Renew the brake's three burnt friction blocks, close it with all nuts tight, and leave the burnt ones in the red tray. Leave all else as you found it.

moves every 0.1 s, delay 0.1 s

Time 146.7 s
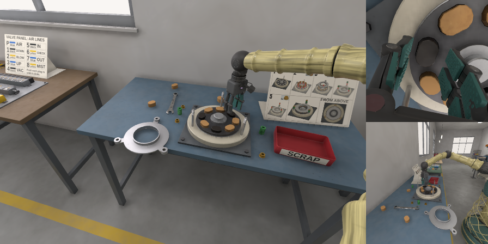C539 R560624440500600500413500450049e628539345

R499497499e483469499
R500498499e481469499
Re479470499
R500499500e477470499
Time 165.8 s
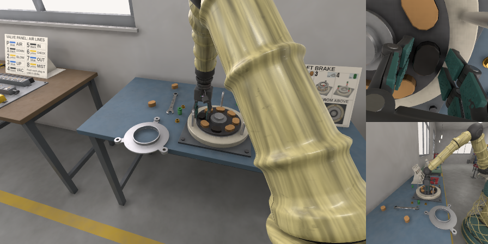C539 R521632435500600500404501526048e512497344

R501500500500500500460
R501500499500500500467
R500500500
hold
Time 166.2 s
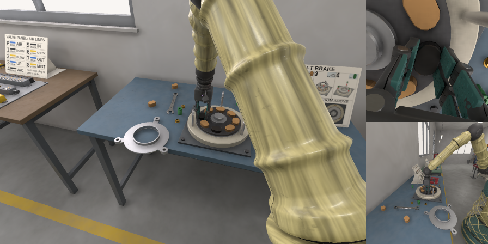C539 R522632435501600500404501526032e512497344

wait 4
R499501500
R497501501
hold
hold
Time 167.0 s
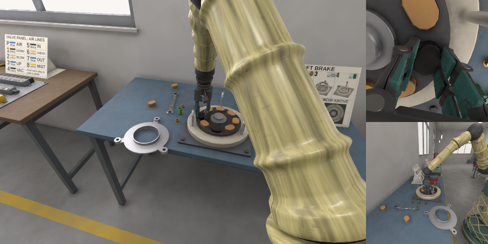C539 R521632435501600500404501527032e512497344

R499493500
R499482500501499501500
R501465499501494501500
R505453498500489500500
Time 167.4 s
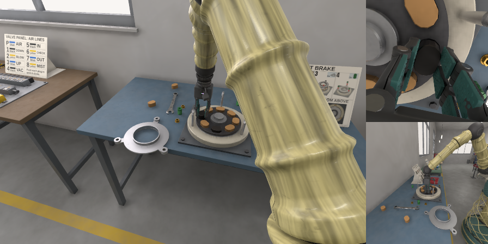C539 R521627435500600500403500525032e512495343

R517451494500485500500e518473480
R528456490500483500500
R540468485499483500500
R548480482499483500500
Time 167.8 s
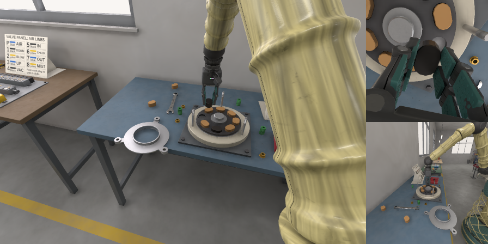C539 R530607432500600501400500502032e521483334

R551492481499484500500
R551498481499486500500
R551500481499487499500
R552499481500487499500
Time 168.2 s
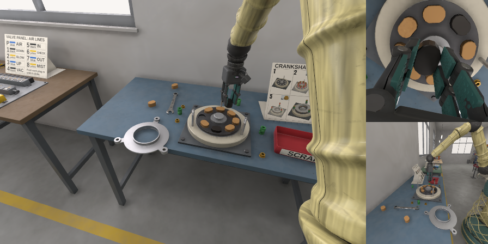C539 R552604424500600500402500479032e539475329

R553499480500487500500
R553499479500487500500
R552499480500487500500
R551499480499486499500
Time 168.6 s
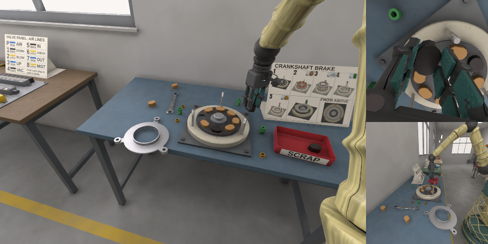C539 R575604416500600501408500460032e558471324

R552499480499486499500
R551500481500486499500e538499485
R552501481500487500500e538500485
R552502480500486500500e540502485
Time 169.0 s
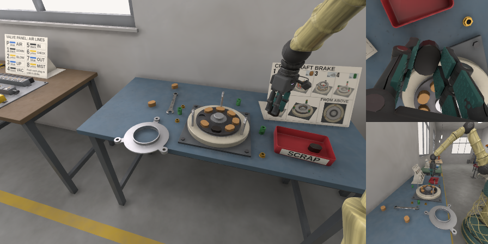C539 R597604407500600500419500442032e577470317

R550508480500485499500e543506486
R547516482500484499500e542511490
R543527484499482499500
R537536487499481499500
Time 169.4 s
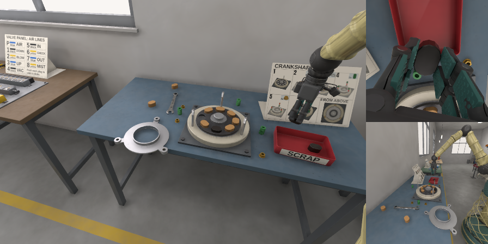C539 R618610400500600500434500425032e596472311

R528545490500482500500
R519549492501483500500
R511547494500486499500
R504541497500489499500
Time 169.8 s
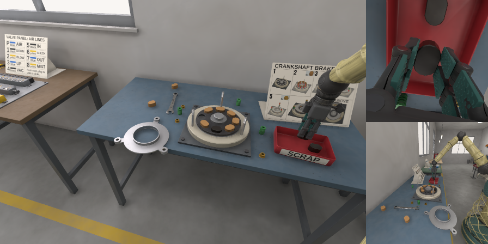C539 R630629395500600500456500410032e612483313

R500529499500493500500
R499518499
R499507500
hold
